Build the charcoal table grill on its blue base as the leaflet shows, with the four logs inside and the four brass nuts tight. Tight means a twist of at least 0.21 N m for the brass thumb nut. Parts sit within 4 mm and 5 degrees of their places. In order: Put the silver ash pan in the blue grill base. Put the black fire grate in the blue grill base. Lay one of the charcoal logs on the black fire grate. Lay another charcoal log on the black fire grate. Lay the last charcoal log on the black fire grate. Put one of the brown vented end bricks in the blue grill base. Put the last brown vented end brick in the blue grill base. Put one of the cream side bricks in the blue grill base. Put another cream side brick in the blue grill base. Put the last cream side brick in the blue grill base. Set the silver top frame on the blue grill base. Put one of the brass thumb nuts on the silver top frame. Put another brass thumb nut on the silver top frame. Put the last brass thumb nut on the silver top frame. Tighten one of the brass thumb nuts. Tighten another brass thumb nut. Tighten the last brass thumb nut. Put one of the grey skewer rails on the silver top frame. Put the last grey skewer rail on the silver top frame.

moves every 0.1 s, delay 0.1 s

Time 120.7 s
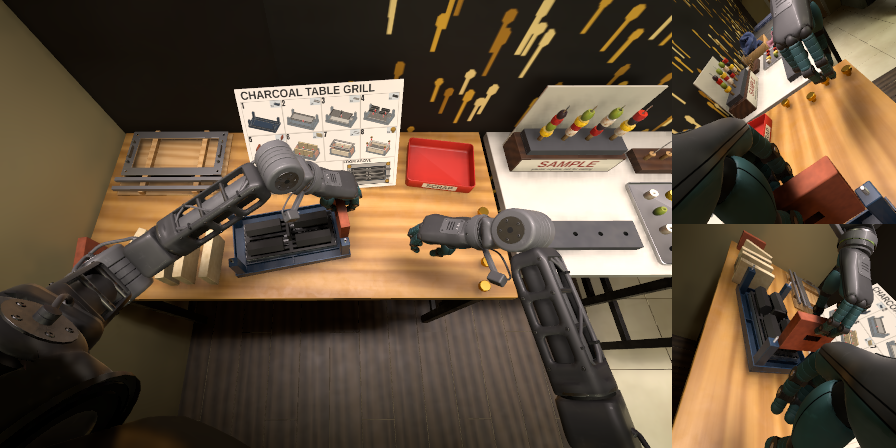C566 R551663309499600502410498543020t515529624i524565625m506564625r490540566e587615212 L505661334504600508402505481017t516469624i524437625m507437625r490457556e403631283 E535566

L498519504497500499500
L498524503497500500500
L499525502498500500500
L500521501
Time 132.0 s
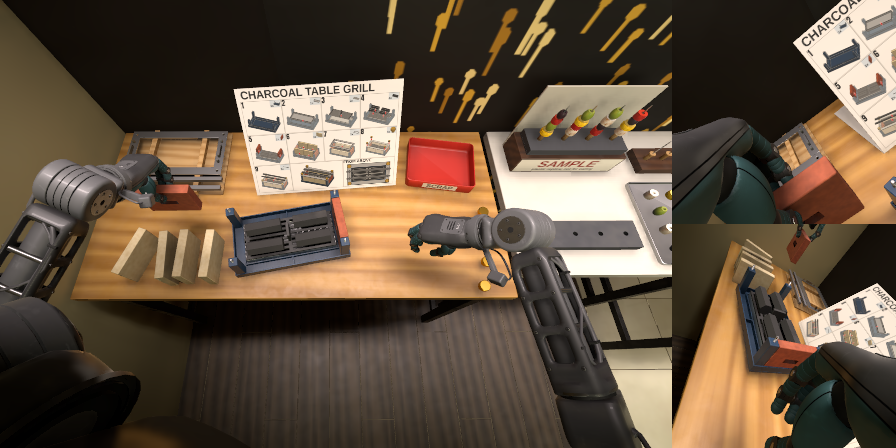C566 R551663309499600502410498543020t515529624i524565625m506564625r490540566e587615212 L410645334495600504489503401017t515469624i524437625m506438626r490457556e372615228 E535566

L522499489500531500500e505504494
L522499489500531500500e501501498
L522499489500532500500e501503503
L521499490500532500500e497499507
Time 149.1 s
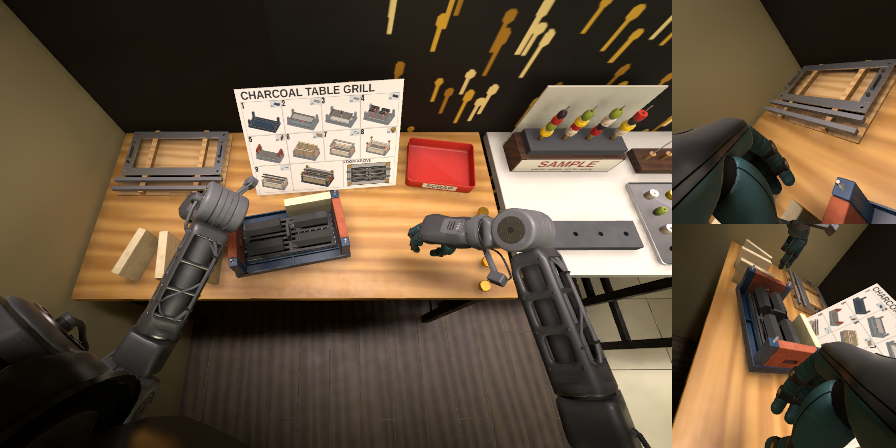C566 R551663309499600502410498543020t515529624i524565625m506564625r490540566e587615212 L424666326497600501592503460033t515477624i523429626m506429625r490460566e411642235 E535566

L461499483500481500500e501498487
L460500483500481500500e501498488
L460502483500481500500e502498489
L461505484500481501500
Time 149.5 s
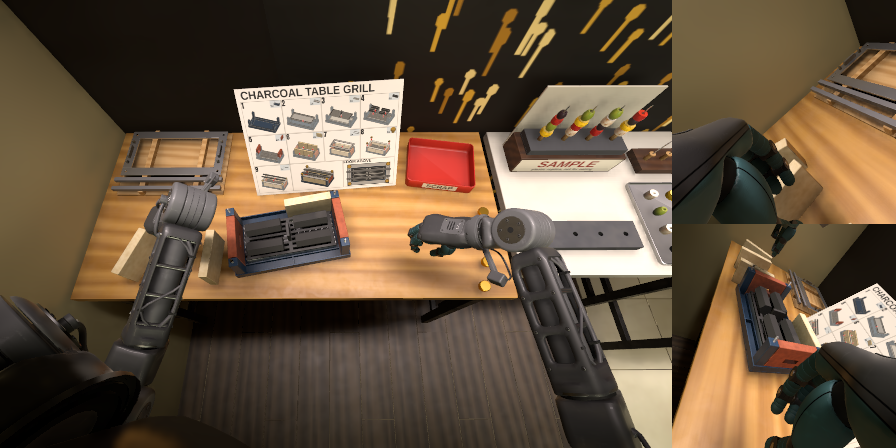C566 R551663309499600502410498543020t515529624i524565625m506564625r490540566e587615212 L408666319497600500599503487033t515477624i523429626m506429625r490460566e412641229 E535566

L464514485500482501500
L468522487500485501500
L480522491500490500500
L491517496
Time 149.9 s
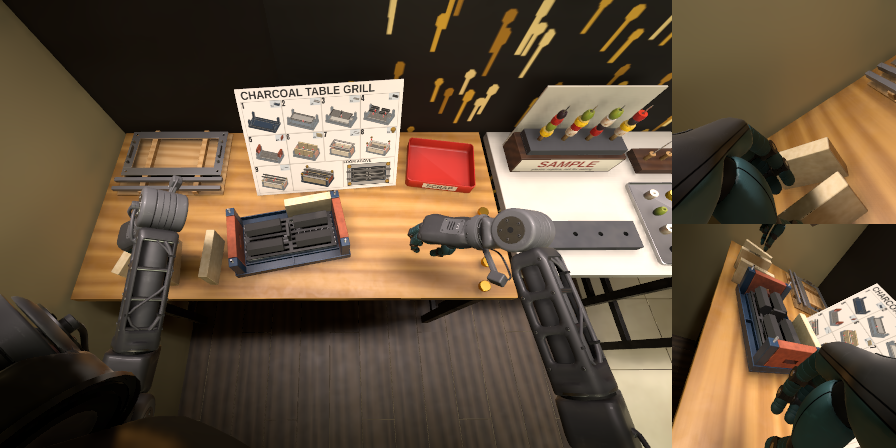C566 R551663309499600502410498543020t515529624i524565625m506564625r490540566e587615212 L394671313497600499600503509033t515477624i523429626m506429625r490460566e414641227 E535566

L498510499
L499504500500500501500
hold
hold
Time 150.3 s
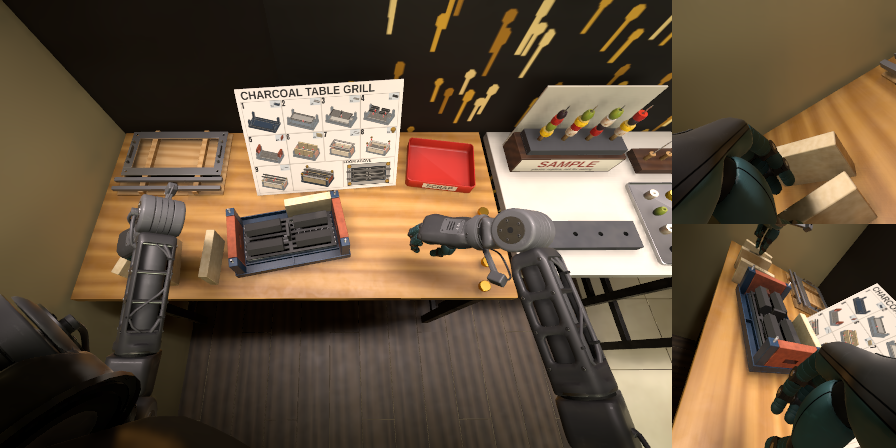C566 R551663309499600502410498543020t515529624i524565625m506564625r490540566e587615212 L392676312496600499599504513033t515477624i523429626m506429625r490460566e415641226 E535566

L501504500e493498499
L501509500e489497498
L500515500e488496498
L500518501e492498498
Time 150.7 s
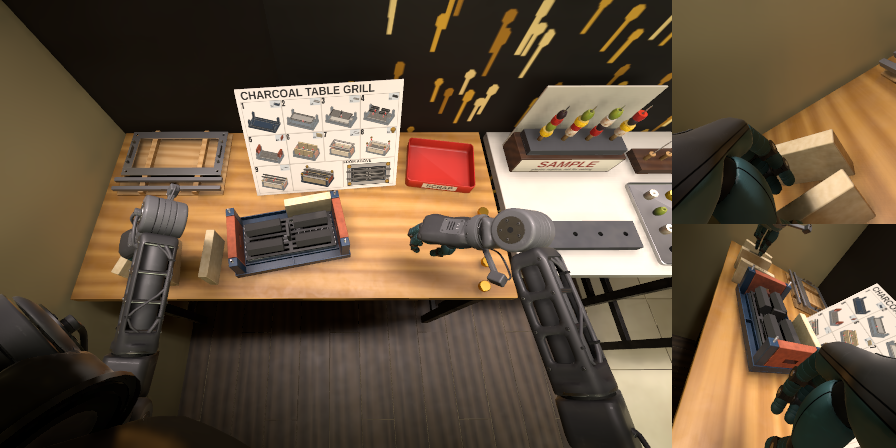C566 R551663309499600502410498543020t515529624i524565625m506564625r490540566e587615212 L392678312496600499599504513033t515477624i523429626m506429625r490460566e412640225 E535566

L500516500
L500512500
hold
hold
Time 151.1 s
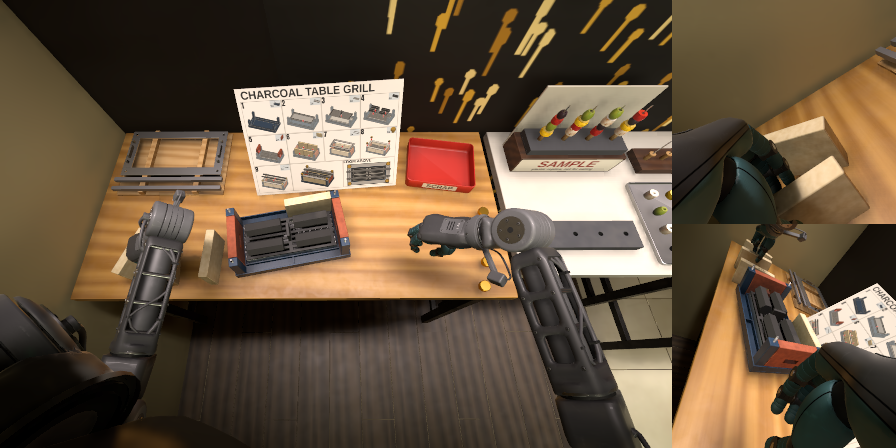C566 R551663309499600502410498543020t515529624i524565625m506564625r490540566e587615212 L392684312496600499599504513033t515477624i523429626m506429625r490460566e411640225 E535566

hold
L500500500t500495500i500506500m500505500
hold
Lt500495500i500507500m500505500
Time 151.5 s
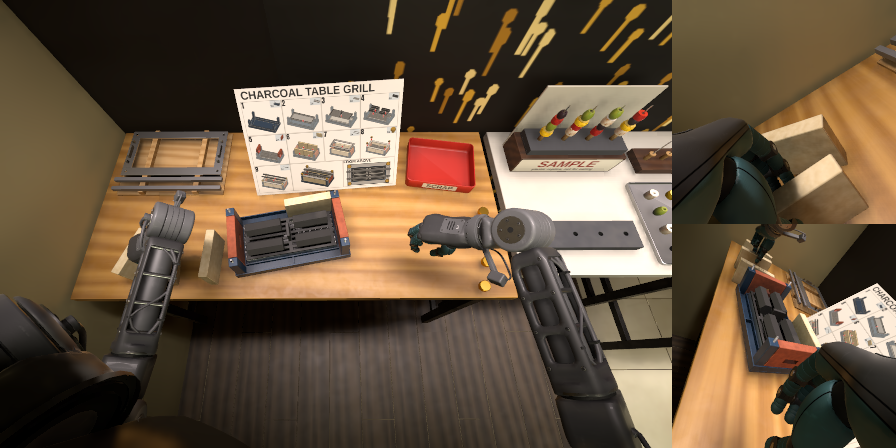C566 R551663309499600502410498543020t515529624i524565625m506564625r490540566e587615212 L392684312496600499599504513026t515474624i523434626m506433626r490460566e411640225 E535566

Lt500496500i500507500m500505500
Lt500496500i500507500m500505500
Lt500501500i500502499m500505500
Lt500498500i500504499m500501500
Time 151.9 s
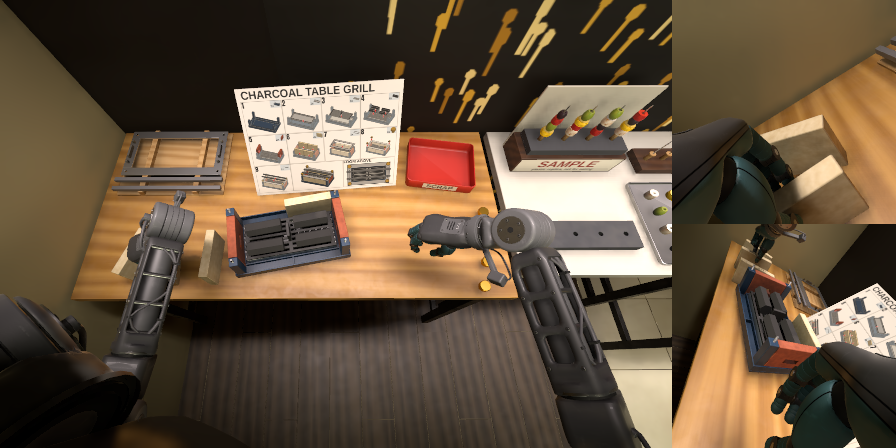C566 R551663309499600502410498543020t515529624i524565625m506564625r490540566e587615212 L392684312496600499599504513020t515473625i524438626m506438626r490460566e411640225 E535566

Lt501490497i499507498m500503498r500500499
Lt502481495i499510497m500506497r500500497
Lt502478493i498512496m500509496
Lr500500497
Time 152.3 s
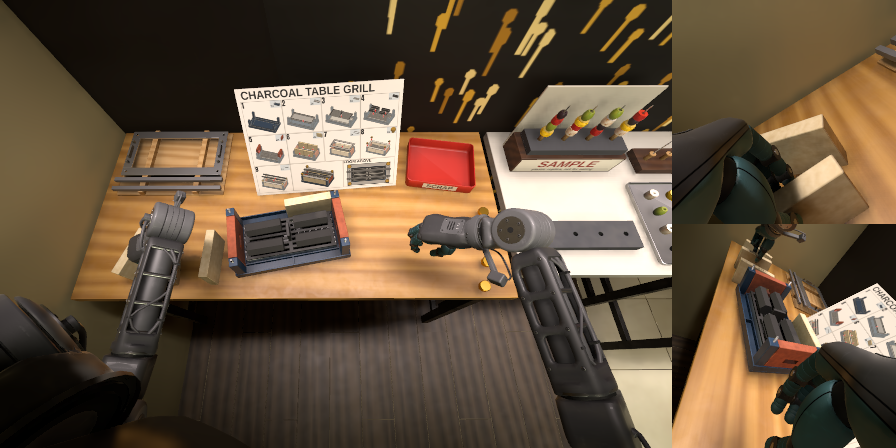C566 R551663309499600502410498543020t515529624i524565625m506564625r490540566e587615212 L392684312496600499599504513017t515471624i524439626m506438625r490460563e411640225 E535566

L501498500i498513496r500500497
L501495500
L501490501501501500500r500499497
L502478503501503500500
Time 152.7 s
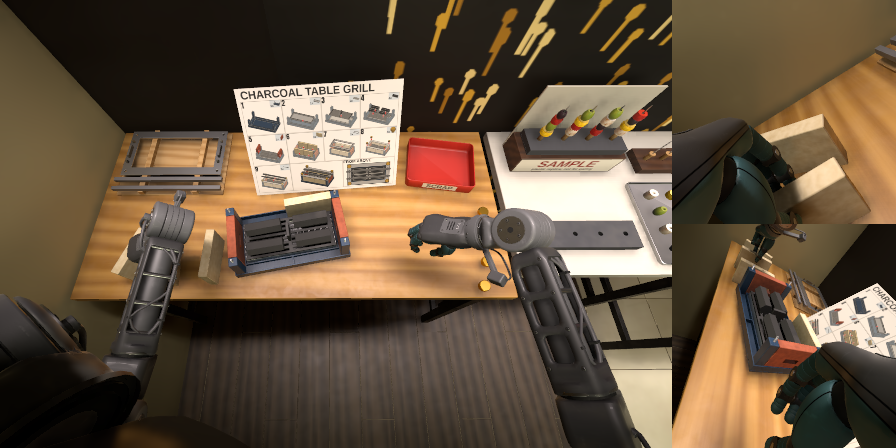C566 R551663309499600502410498543020t515529624i524565625m506564625r490540566e587615212 L393683312496600500599504513017t514471624i525440626m507438625r490460560e411639225 E535566

L507465504500506500500t503479493m499509496r500499497
L513455508500510500500e487498508
L520453511500515500500e484498511
L524458513500518500500t504479493r500499499e485498514
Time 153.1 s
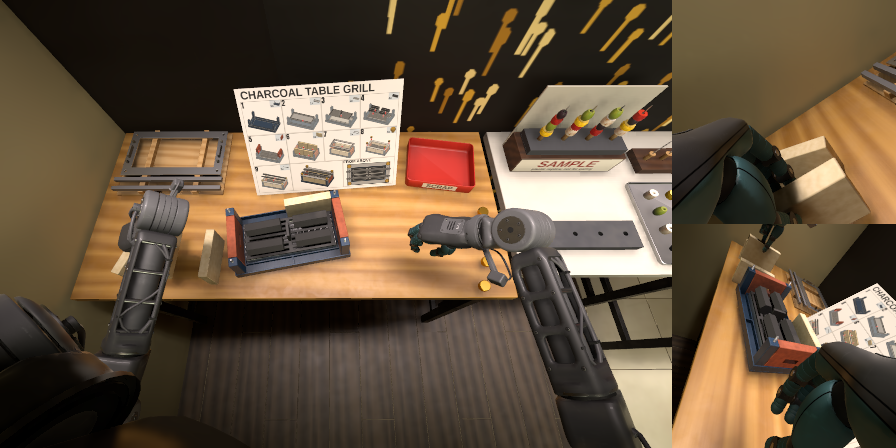C566 R551663309499600502410498543020t515529624i524565625m506564625r490540566e587615212 L398666315496600501600504499017t514471624i525440626m506438625r490459557e407639227 E535566

L527467513499519500500e487498515
L526474514499519500500e488499515
L526479515500519500500e489499514
L526484514500520500500e490499514
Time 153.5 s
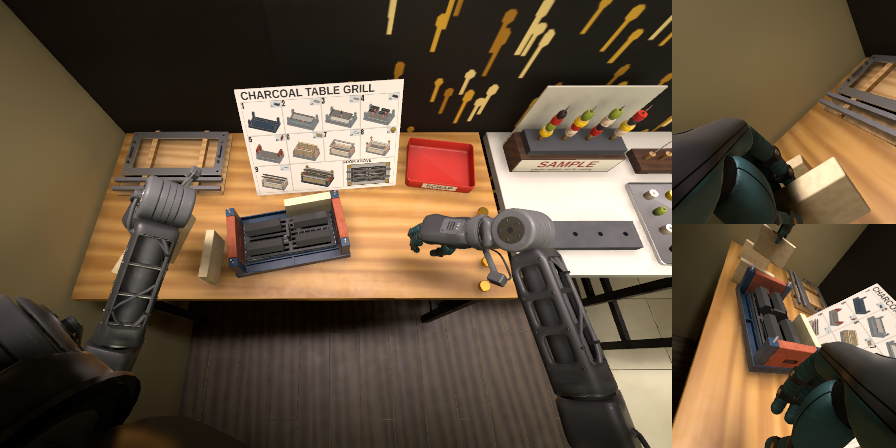C566 R551663309499600502410498543020t515529624i524565625m506564625r490540566e587615212 L407656320496600501597504474017t515471624i525440626m506438625r490458556e403638232 E535566

L526487514500520499500e491499513
L526490514500519499500e492499513
L526491514500519500500e493499514
L527493514500520500500e493499514
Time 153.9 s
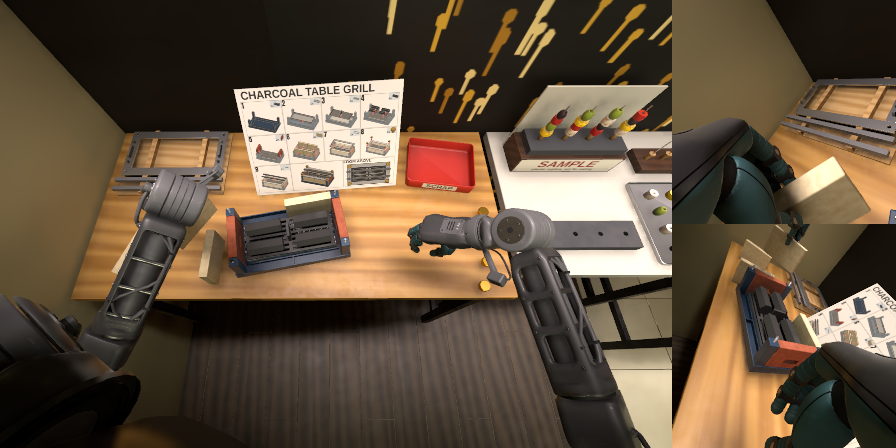C566 R551663309499600502410498543020t515529624i524565625m506564625r490540566e587615212 L419651326497600502585504448017t515471624i525440626m506438625r490458556e399638238 E535566

L527494514500520499500e494499514
L526495514500519499500e494498514
L526496514500519500500
L526497514500520500500
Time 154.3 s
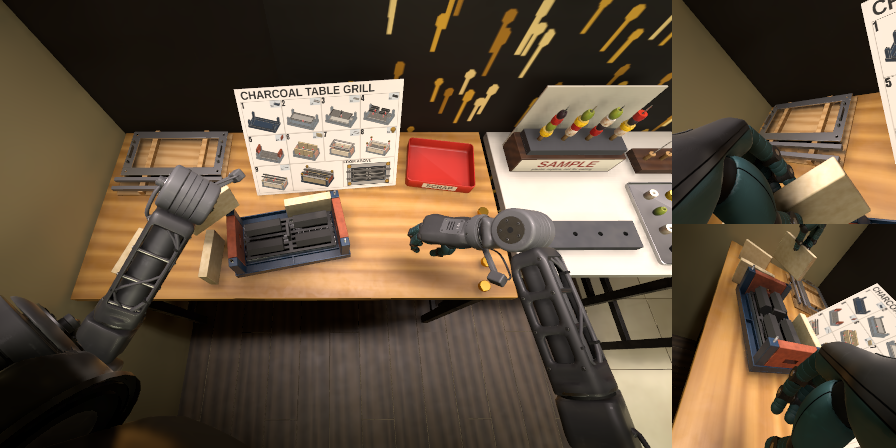C566 R551663309499600502410498543020t515529624i524565625m506564625r490540566e587615212 L431649332498600503564503424017t515471624i525440626m506438625r490458556e396637246 E535566

L526498514500520500500
L526499514500519499500
L526500514500519499500
L525504514500519499500
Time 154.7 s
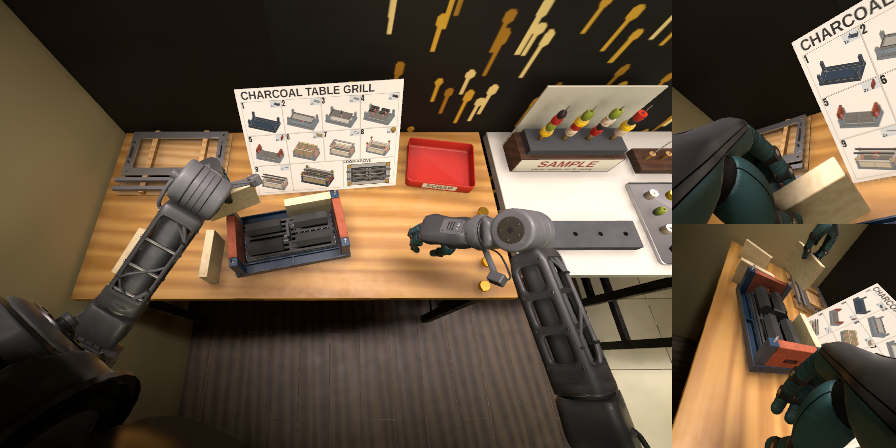C566 R551663309499600502410498543020t515529624i524565625m506564625r490540566e587615212 L443650338499600503540503408017t515471624i525440626m506438625r490458556e395636252 E535566

L524508513501518500500e494496513
L520512510501515500500
L512514507500509499500
L505511503500504499500
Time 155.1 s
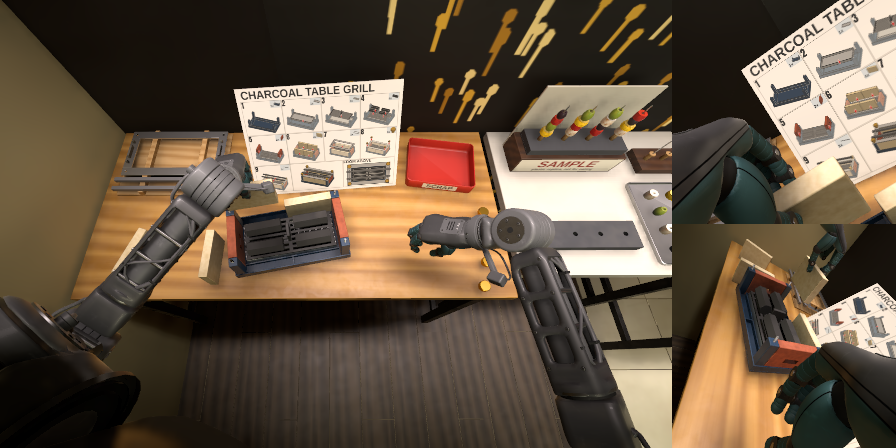C566 R551663309499600502410498543020t515529624i524565625m506564625r490540566e587615212 L450654342499600504521504402017t515471624i525440626m506438625r490458556e393635256 E535566

L501505501
L500500500t505479493i497513495r500499499
hold
hold
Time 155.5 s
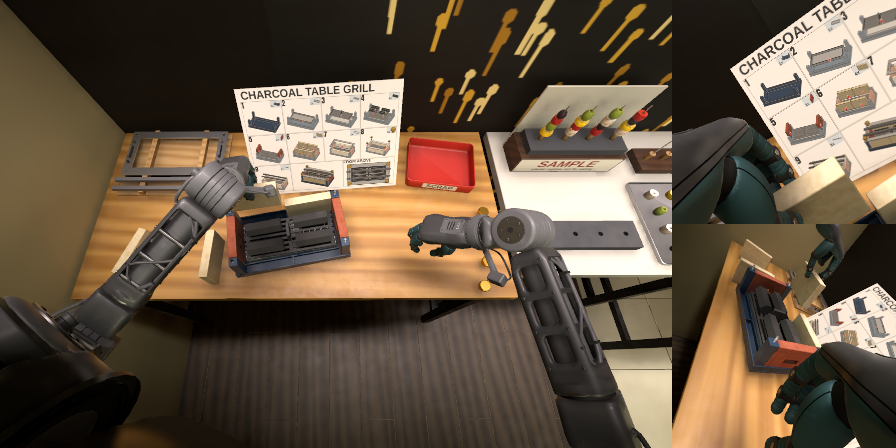C566 R551663309499600502410498543020t515529624i524565625m506564625r490540566e587615212 L451656343500600504519504402017t516471624i525440626m506439625r490457556e393635255 E535566

L501503501500498500500
L501508501500496500500
L501511501
L500513501
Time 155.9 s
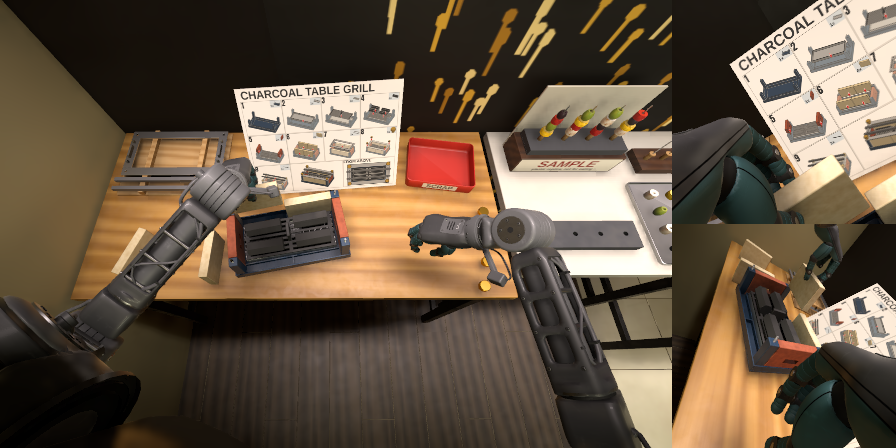C566 R551663309499600502410498543020t515529624i524565625m506564625r490540566e587615212 L452659343500600504522504403017t516471624i525440626m506439625r490457555e395636255 E535566

L500516500
L499521499
L498524498
L498525499e497499494
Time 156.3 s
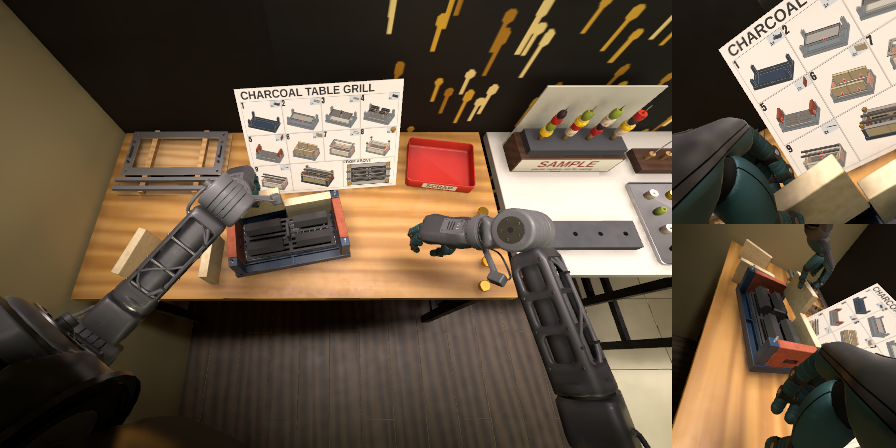C566 R551663309499600502410498543020t515529624i524565625m506564625r490540566e587615212 L451667343500600504522504403017t516471624i525440626m506439625r490457555e395636253 E535566

L499521499t502478493m499508497
L499514500
L500508501
L500506501
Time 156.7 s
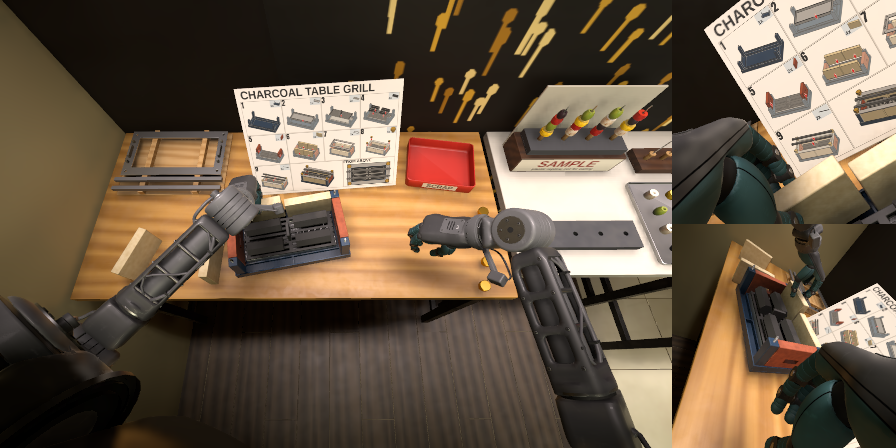C566 R551663309499600502410498543020t515529624i524565625m506564625r490540566e587615212 L451675343500600504522504403017t516471624i525440626m506439625r490457555e394636250 E535566

L499504502
L499502503
L499503502
L500505501
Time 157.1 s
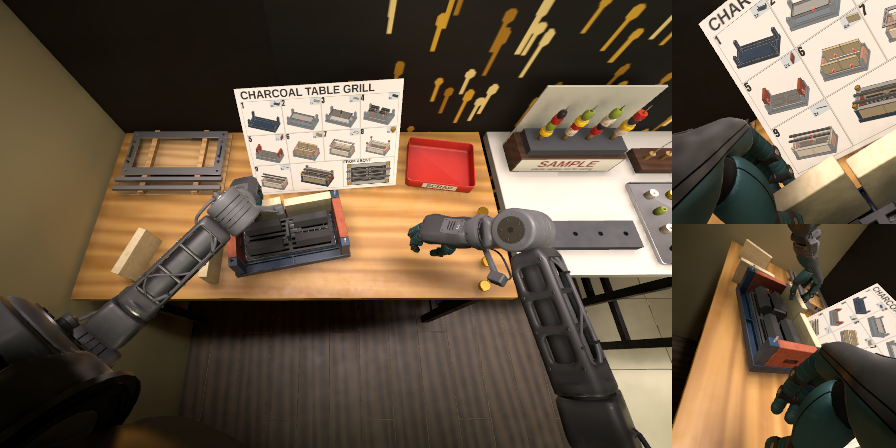C566 R551663309499600502410498543020t515529624i524565625m506564625r490540566e587615212 L451677343500600504522504403017t515471624i525440626m506439626r490457555e394636250 E535566

L501507500
L501507500
hold
hold
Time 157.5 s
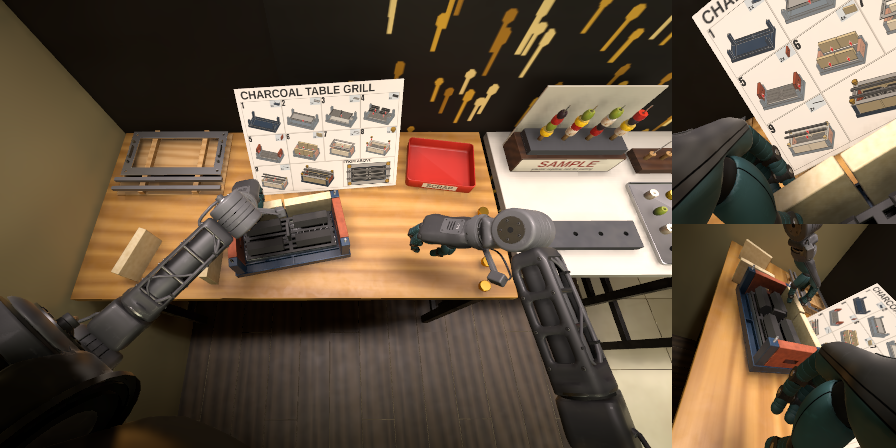C566 R551663309499600502410498543020t515529624i524565625m506564625r490540566e587615212 L451681343500600504522504403017t515471624i525440626m506439626r490457555e395636250 E535566

L500499500
L500499500
L500500500t503484495i497510496m500506497
Lt501494499i499503499m500502499
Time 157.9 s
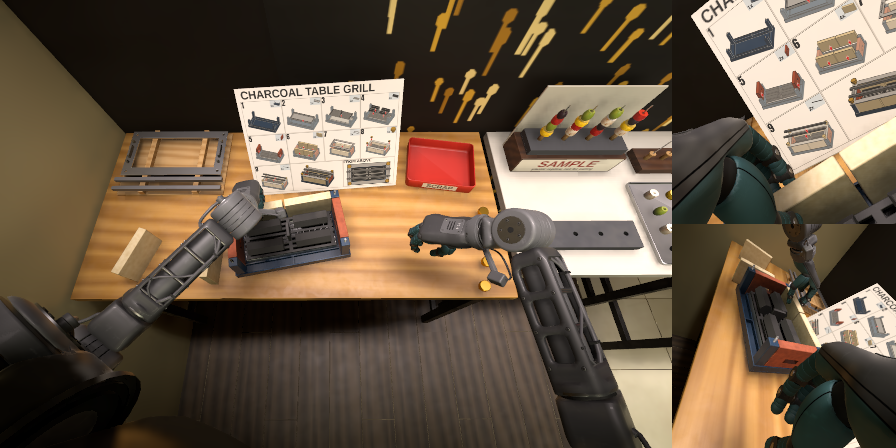C566 R551663309499600502410498543020t515529624i524565625m506564625r490540566e587615212 L451681343500600504522504403017t515471624i524440626m506439626r490457555e395636249 E535566

Lt500501500i500499500m500499500
Lt500503500i501497500m500497500
Lt500505500i500495500m500495500
Lt500507499i500490499m500492499r500502504
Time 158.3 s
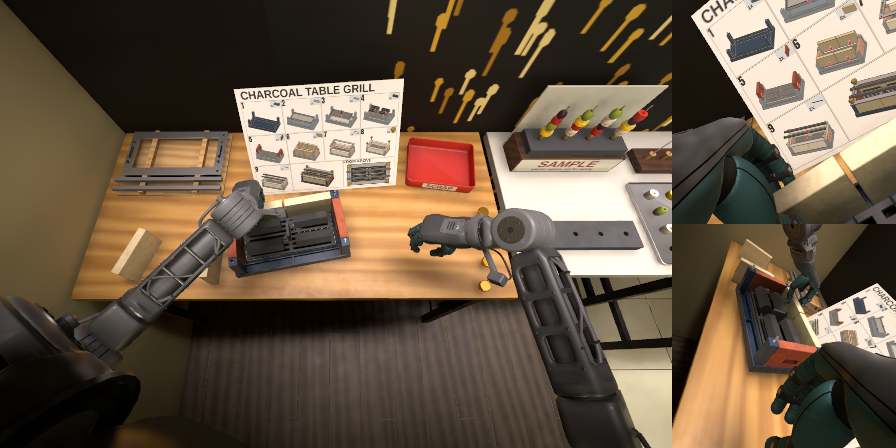C566 R551663309499600502410498543020t515529624i524565625m506564625r490540566e587615212 L451681343500600504522504403024t515474625i525436626m506435626r490457555e395636249 E535566

Lt500503500i499493500m500495500r500503506
Lt501500500i499497500r500502508
Lt500498500
Lr500500504
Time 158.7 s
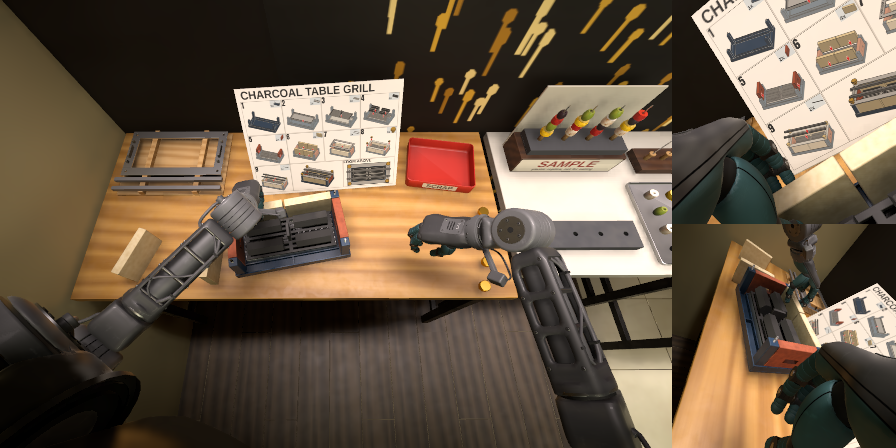C566 R551663309499600502410498543020t515529624i524565625m506564625r490540566e587615212 L451681343500600504522504403032t515477624i524430626m506430626r490460564e395636249 E535566

L500498500
L500493500
L499485500500499500500r500500501
L492474498500497500500
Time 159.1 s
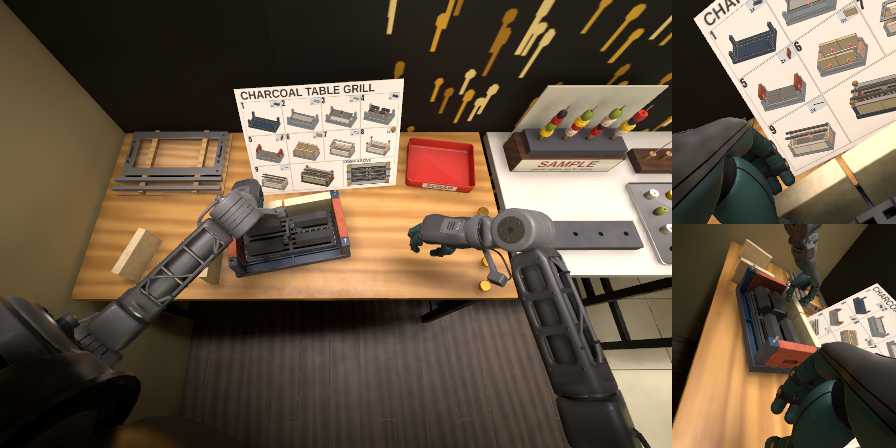C566 R551663309499600502410498543020t515529624i524565625m506564625r490540566e587615212 L451678343500600504523504403032t515476624i523430626m506430626r490460566e395636250 E535566

L483466494500494500500e492495498
L469472488499489500500e489493488
L457484484499484500500e490493476
L451496481500481500500e492493469
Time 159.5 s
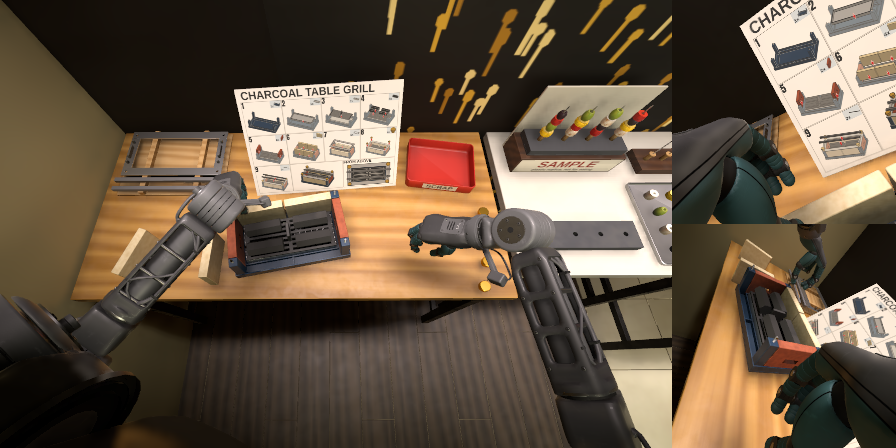C566 R551663309499600502410498543020t515529624i524565625m506564625r490540566e587615212 L439667339500600503538503407032t515476624i523430626m506430626r490460566e391634244 E535566

L449501482500481501500
L449504482500481501500
L449505482500481501500
L449506481500481500500e500492471
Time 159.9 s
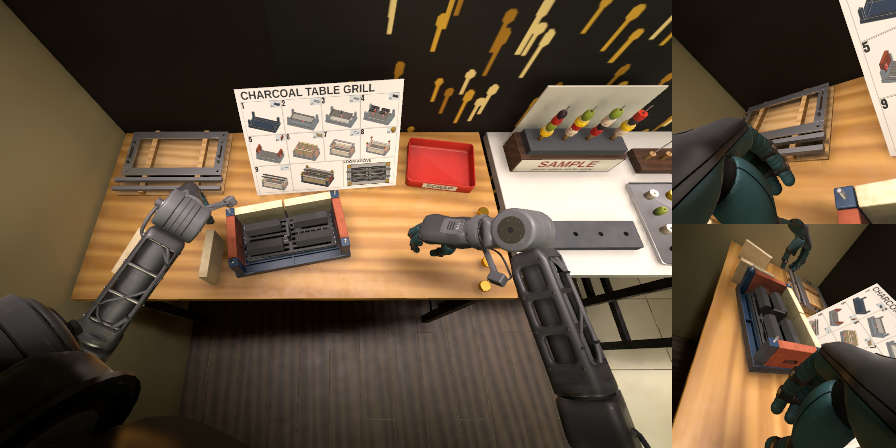C566 R551663309499600502410498543020t515529624i524565625m506564625r490540566e587615212 L417668331498600503562503421032t515476624i523430626m506430626r490460566e390631230 E535566

L449505482500481500500e500492474
L449505482500481501500e493488480
L450505481500481501500e488485485
L449505482500481501500e492488485
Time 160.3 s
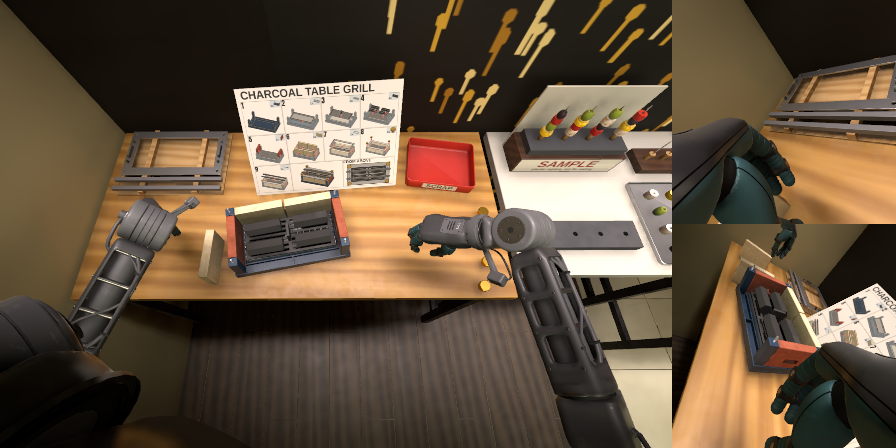C566 R551663309499600502410498543020t515529624i524565625m506564625r490540566e587615212 L396670323497600503581504441032t515476624i523430626m506430626r490460566e387626221 E535566

L450505482500481500500e492487488
L452506483500482500500e490486491
L456507485500484501500e494491493
L471510490500489500500e500498496
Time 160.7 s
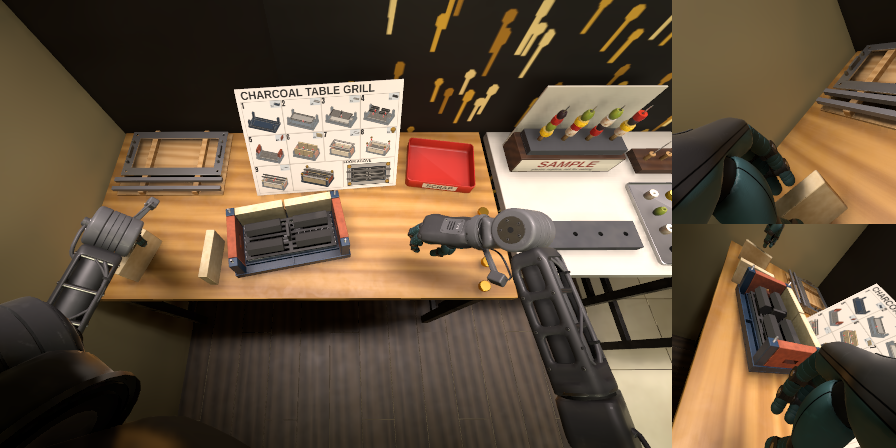C566 R551663309499600502410498543020t515529624i524565625m506564625r490540566e587615212 L377672317497600502592504462032t515476624i523430626m506430626r490460566e384622217 E535566

L486512494500494500500
L494508498
hold
hold
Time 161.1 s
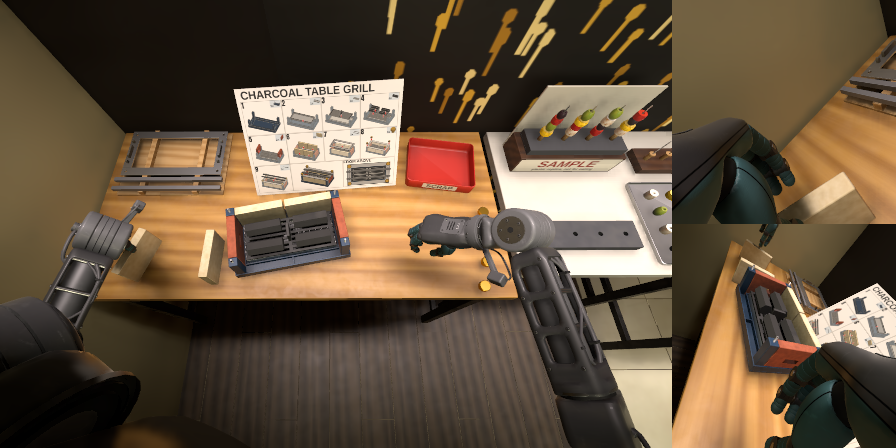C566 R551663309499600502410498543020t515529624i524565625m506564625r490540566e587615212 L371676315497600502595504469032t515476624i523430626m506430626r490460566e385621216 E535566

hold
L501504500
L501509500500501500500
L501516499
L500519499
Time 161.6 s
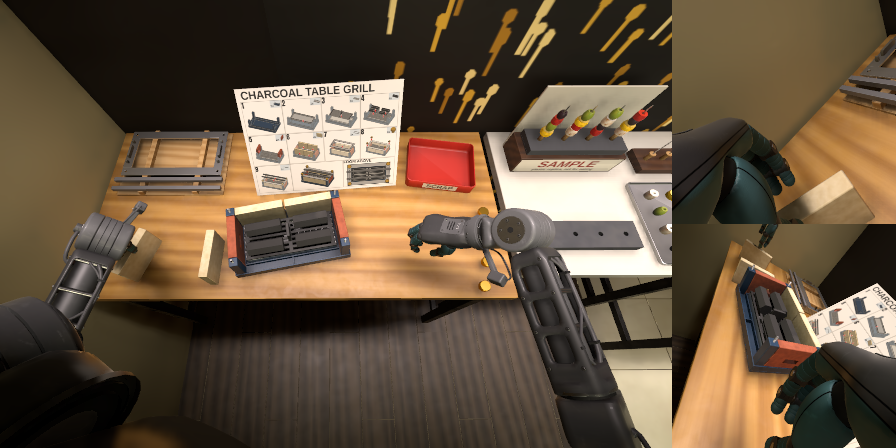C566 R551663309499600502410498543020t515529624i524565625m506564625r490540566e587615212 L372678315497600502595504468032t515476624i523430626m506430626r490460566e386622216 E535566

L500516500
L500511500
L500506500
hold
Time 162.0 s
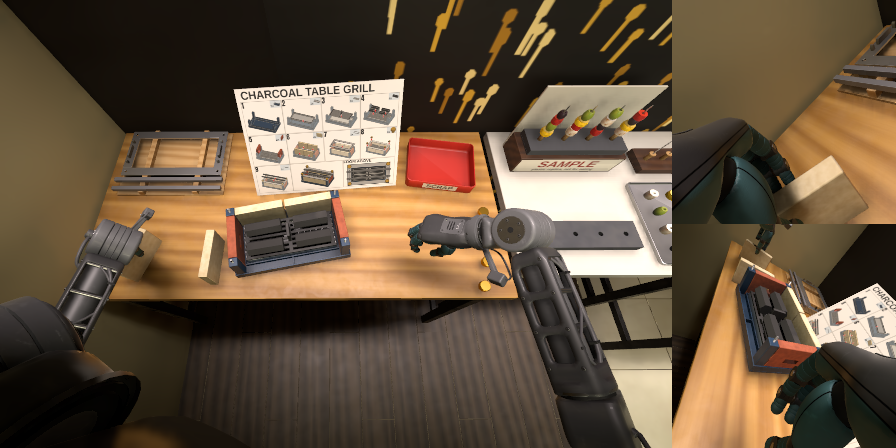C566 R551663309499600502410498543020t515529624i524565625m506564625r490540566e587615212 L372684314497600501595503468032t515476624i523430626m506430626r490460566e387623216 E535566

hold
hold
Lt500496500i500507499m500505499
hold
Lt500496500i500506500m500505500
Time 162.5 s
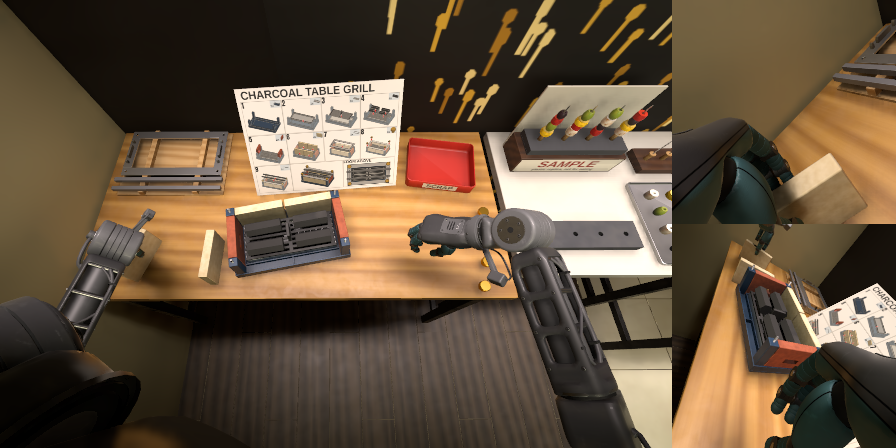C566 R551663309499600502410498543020t515529624i524565625m506564625r490540566e587615212 L372685314497600502595504468026t515474624i523434625m506433625r490460566e387623216 E535566

Lt500496500i500504500m500504500
Lt500496500i500499500m500504500
Lt500501500m500505500
Lt500494499i500505499m500502499r500500499
